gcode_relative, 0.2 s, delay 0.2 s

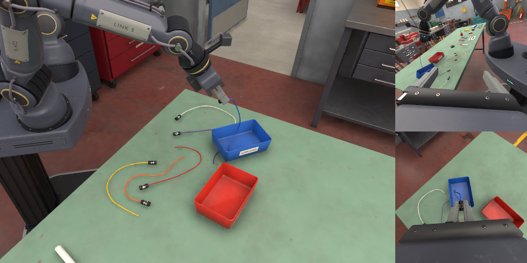R 580 -350 208, 55 5 -83, 12 -99 2, 10. L 408 93 247, -25 -93 -29, -88 34 -33, 110. Camera 360 -997 674, 17 73 -66, 98 -21 2

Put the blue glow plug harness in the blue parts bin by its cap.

T1 G91 G1 X10.5 Y2.2 Z-30.2 A-2.0 B1.0 C-4.5 S0.3
